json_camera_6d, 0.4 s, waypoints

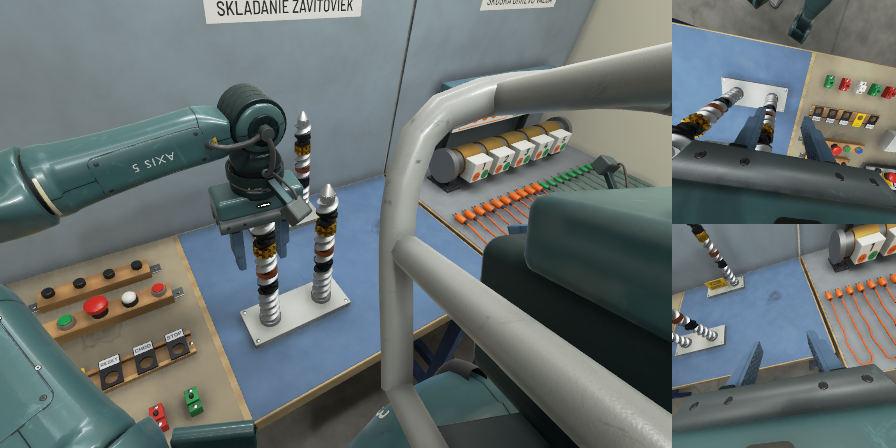R 351 1 655, -42 4 90, 87 -27 42, 62. L -109 44 528, -8 77 63, -88 25 -41, 50. Base. Camera 651, 7 -76 -64
{"right": {"position": [0.351, 0.001, 0.655], "rotation": [-0.263, -0.961, -0.080, 0.867, -0.272, 0.418], "gripper": 0.062}, "left": {"position": [-0.109, 0.044, 0.528], "rotation": [0.474, 0.589, -0.654, -0.877, 0.249, -0.411], "gripper": 0.050}, "base": [0.000, 0.000, 0.000]}

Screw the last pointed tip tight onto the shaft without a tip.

{"right": {"position": [0.351, 0.001, 0.656], "rotation": [-0.263, -0.961, -0.080, 0.867, -0.272, 0.417], "gripper": 0.062}, "left": {"position": [-0.185, 0.026, 0.525], "rotation": [0.706, 0.492, -0.509, -0.703, 0.405, -0.584], "gripper": 0.050}, "base": [0.000, 0.000, 0.000]}
